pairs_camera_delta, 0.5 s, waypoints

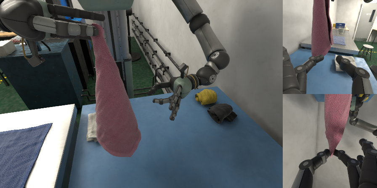R -102 -128 289, 98 13 13, -5 -48 88, 0, tips 0 -7 145, 23 78 145, 0 10 148, -23 78 145. L 47 8 527, -91 34 -23, -39 -54 74, 29, tips 0 24 145, 23 -101 130, 0 -23 147, -23 -103 129. Base. Camera 1378, -2 -78 -62

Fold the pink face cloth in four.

R: position x=+0 y=+0 z=+0 thumb thumb_x=+0 thumb_y=+25 thumb_z=-14 index index_x=+0 index_y=+0 index_z=+0 middle middle_x=+0 middle_y=-40 middle_z=-25 ring ring_x=+0 ring_y=+0 ring_z=+0 | L: position x=+0 y=+0 z=+0 grip=+1 thumb thumb_x=+0 thumb_y=+0 thumb_z=+0 index index_x=+0 index_y=-2 index_z=-1 middle middle_x=+0 middle_y=+0 middle_z=+0 ring ring_x=+0 ring_y=+0 ring_z=+0 | base forward=+0 left=+0 turn_left=+0.0
